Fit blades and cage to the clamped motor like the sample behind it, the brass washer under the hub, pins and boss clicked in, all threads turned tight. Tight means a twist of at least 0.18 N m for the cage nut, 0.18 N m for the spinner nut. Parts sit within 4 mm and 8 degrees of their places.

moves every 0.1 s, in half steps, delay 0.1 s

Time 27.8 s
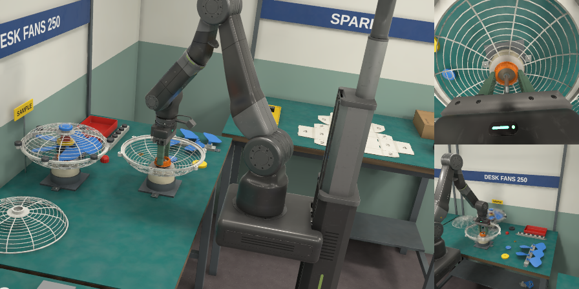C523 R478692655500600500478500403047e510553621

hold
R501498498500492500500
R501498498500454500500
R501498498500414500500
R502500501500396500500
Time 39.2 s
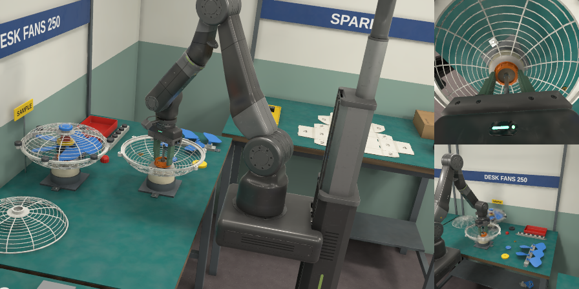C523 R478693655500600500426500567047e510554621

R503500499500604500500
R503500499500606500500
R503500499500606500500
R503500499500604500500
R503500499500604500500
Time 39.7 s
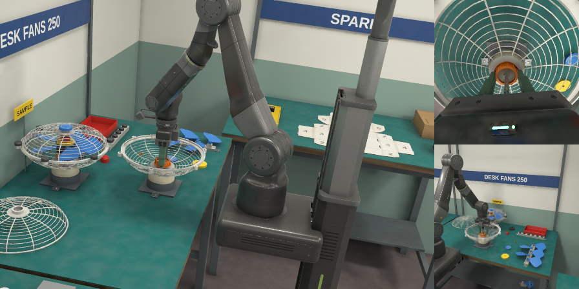C523 R478693655500600500515500599047e510554621

R503500499500606500500
R503500499500606500500
R503500499500606500500
R503500499500604500500
R503500499500604500500
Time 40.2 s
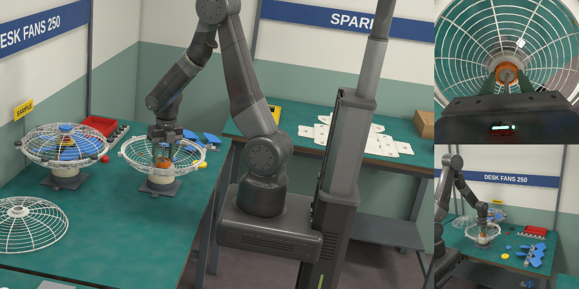C523 R478693655500600500591500543047e509554622

R503500499500606500500
R503500499500606500500
R503500499500604500500
R503500499500604500500
R503500499500606500500
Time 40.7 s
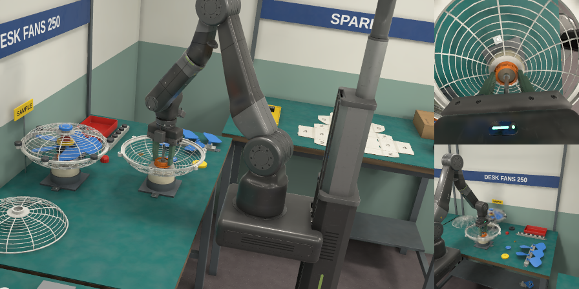C523 R478693655500600500586500449047e509554622

R503500499500606500500
R503500499500606500500
R503500499500604500500
R503500499500598500500
R503500499500562500500
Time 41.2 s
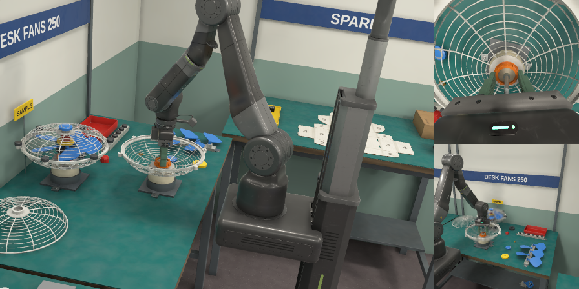C523 R478693655500600500505500400047e509554622

hold
hold
R503500499500500500500
hold
R503500499500500500511
hold
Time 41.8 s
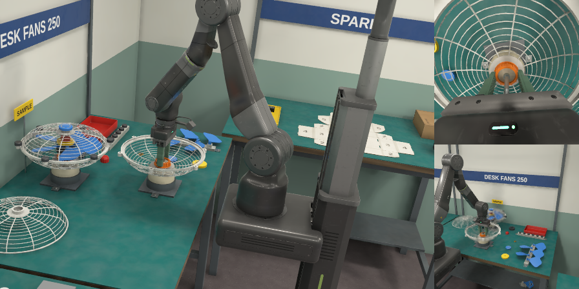C523 R478693655500600500477500403047e509554622

hold
hold
R501498498500492500500
R501498498500456500500
R501498498500418500500
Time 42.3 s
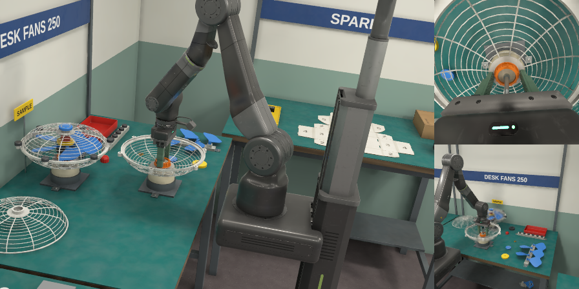C523 R478693655500600500483500401058e509554622

R501498498500398500500
R500498500500394500500
R502500501500396500500
R503500499500396500500
R503500499500394500500
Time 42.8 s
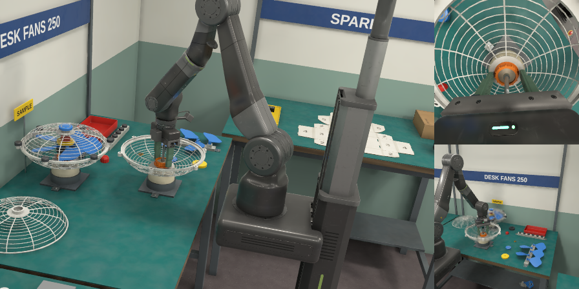C523 R478693655500600500570500428058e509554622

R501498498500394500500
R501498498500396500500
R501498498500396500500
R503500499500396500500
R503500499500394500500
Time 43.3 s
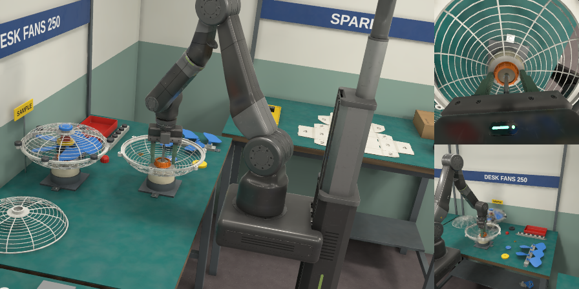C523 R478693655500600500598500518058e509554622

R501498498500394500500
R501498498500396500500
R500498500500396500500
R502500501500396500500
R503500499500394500500
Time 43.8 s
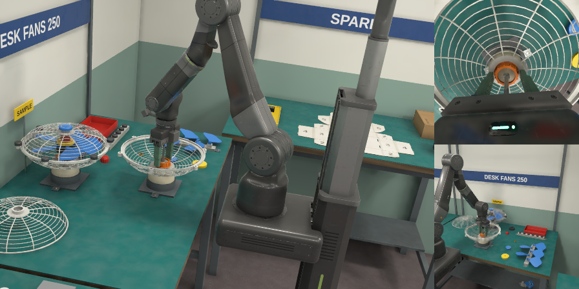C523 R478693655500600500539500592058e509554622

R501500498500394500500
R501498498500396500500
R501498498502396501500
R501498498502396501500
R501500498500394500500
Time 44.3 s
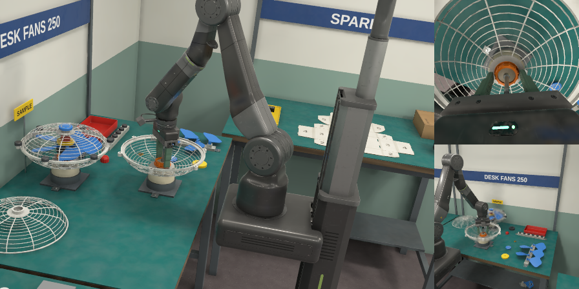C523 R478693655500600500446500584058e509554622

R502500501500394500500
R502498501500402500500
R501498498500440500500
R501498498500478500500
hold
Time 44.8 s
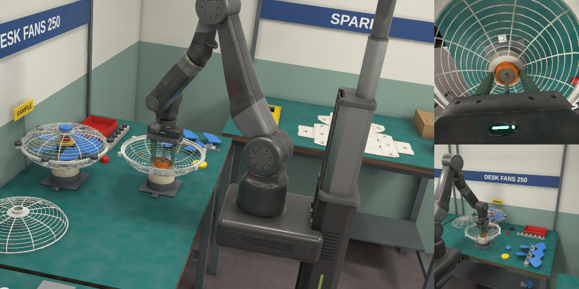C523 R478693655500600500403500523058e509554622

hold
R501500498500502500460
R501500498500500500460
R503500499500500500460
R503498499
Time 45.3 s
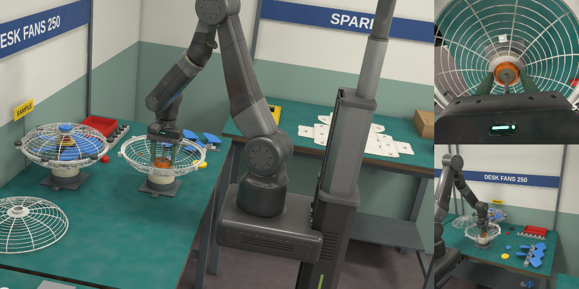C523 R478693655500600500403500522058e509554622

R501498498502500501460
R503498499500500500490
R503498499500508500490
R503498499500542500490
R503498499500578500500
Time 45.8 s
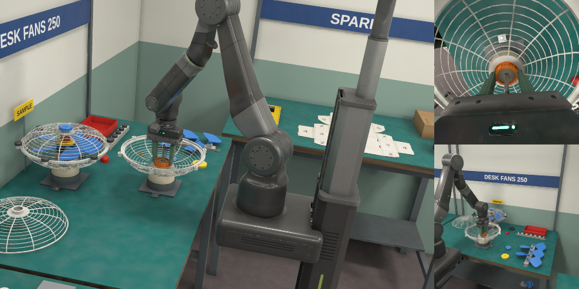C523 R478693655500600500404500528047e509554622

R503498499500596500500
R503498499500600500500
R503498499500602500500
R503498499500602500500
R503498499500600500500
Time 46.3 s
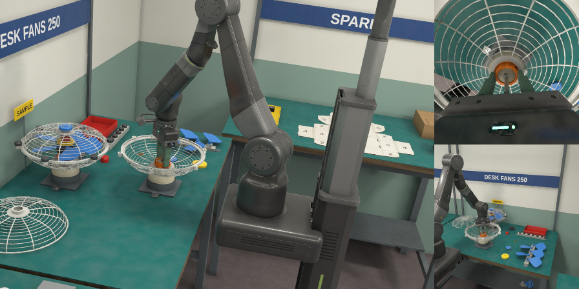C523 R478693655500600500463500593047e509554622

R503498499500600500500
R503498499500602500500
R503498499500602500500
R503498499500600500500
R503498499500600500500
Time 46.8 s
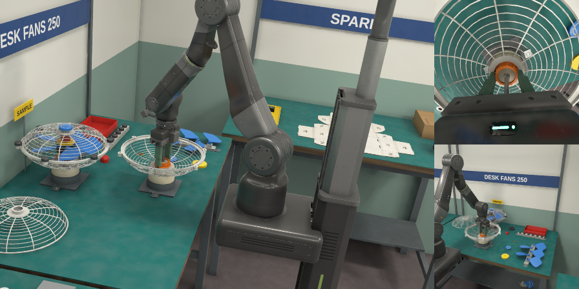C523 R478693655500600500553500585047e509554622

R503500499500600500500
R503500499500602500500
R503500499500602500500
R503500499500600500500
R503500499500600500500
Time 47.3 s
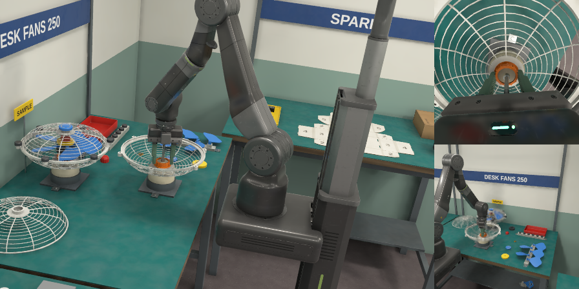C523 R478694655500600500600500507047e509554622

R503500499500602500500
R503500499500602500500
R503500499500594500500
R503498499500558500500
R503498499500522500500
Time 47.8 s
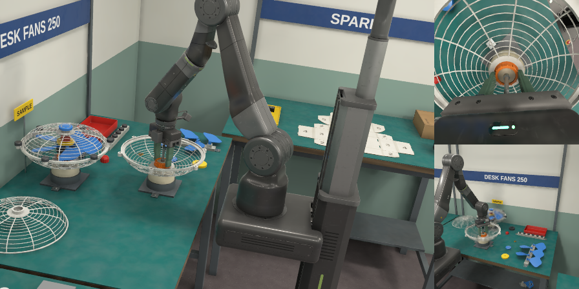C523 R478694655500600500569500428047e509554622

hold
hold
R503498499500506500511
hold
hold
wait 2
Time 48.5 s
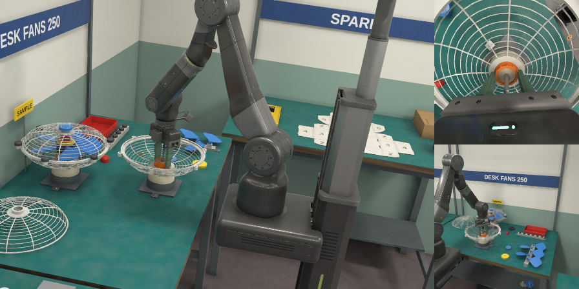C523 R478694655500600500567500426053e509554622

hold
hold
hold
R501470498
R500440500
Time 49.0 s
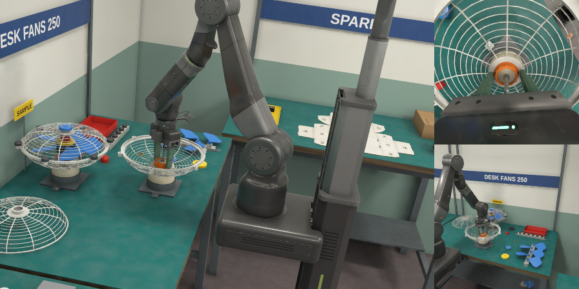C523 R478693655500600500566500425058e509554622

R498412508
R494402521500498500500
R482412549500496500500
R470432574500494500478
R460462594498492499500
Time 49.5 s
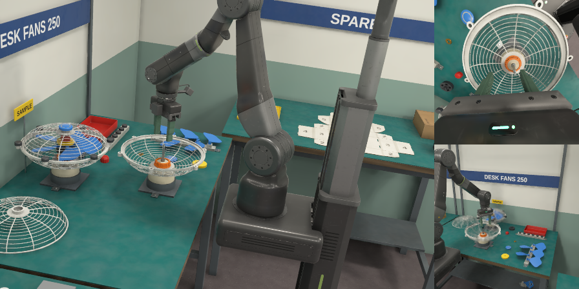C523 R475670663500600500567500426058e523547617

R457488601500492500500
R457512604500492500500
R459530600502494501500
R463546593503494499500
R464558587503492499500
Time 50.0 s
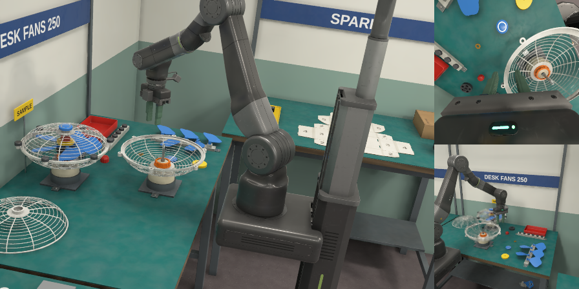C523 R464672690500600499572499431036e512555632

R466568582502494501500
R469574576501494503500
R472580569502494501500
R476584562502496501500
R481578542502496501500
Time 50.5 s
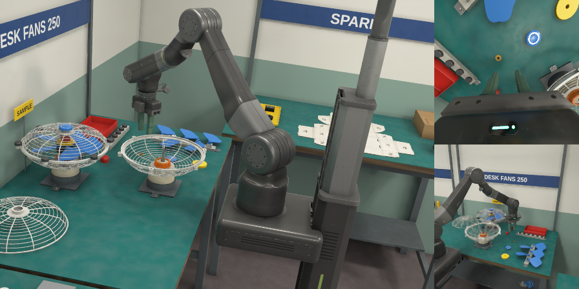C523 R455692711501600499576499435036e498574650

R488564523
R496534507
hold
hold
R501498498
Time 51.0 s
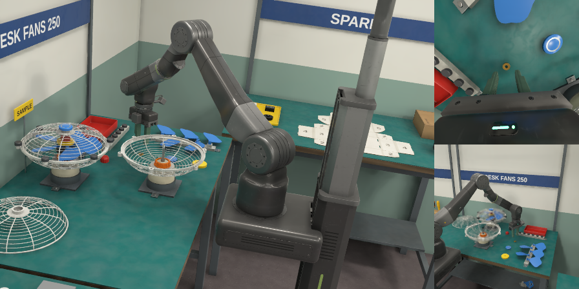C523 R453703716500600500577500436036e492584658

hold
hold
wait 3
R501528498
R502556496499498502500
R501562498
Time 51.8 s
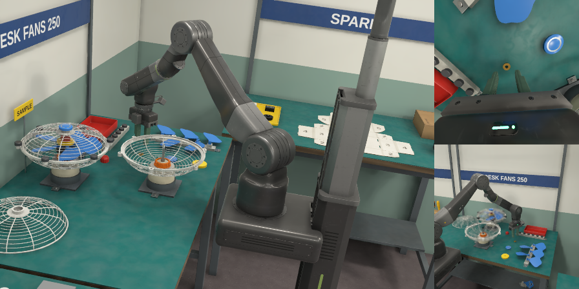C523 R453705716500600500577500436036e492586658

R503544499
R501522498
R501506498
hold
R502498496502500501464
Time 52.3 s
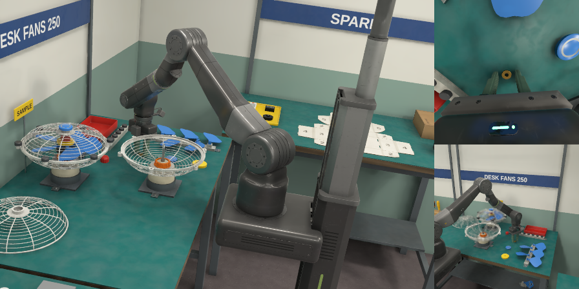C523 R453716716500600499577500437036e489592661

hold
hold
hold
R503498499
hold
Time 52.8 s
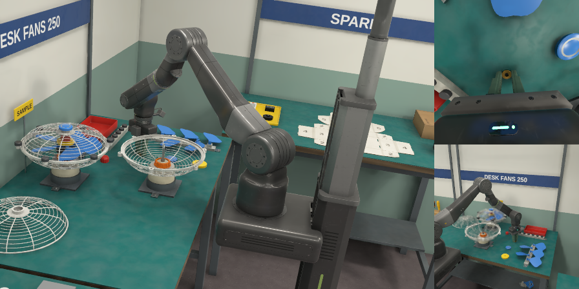C523 R453716716499600500577501437020e489591661

hold
hold
R503466495
R504430491
R510406476
R517400461
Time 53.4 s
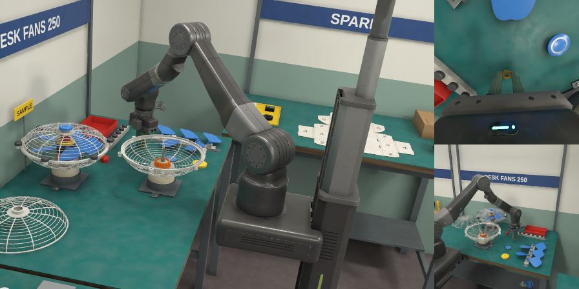C523 R453706715499600500577501437020e491587659

R522402446
R528408436
R530418426
R534426418
R538440410
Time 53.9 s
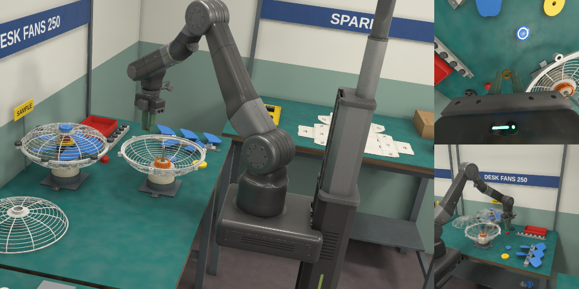C523 R460682699499600501577501437020e503566643

R542452402
R543466399498500499500
R544476397
R543486394
R543494396
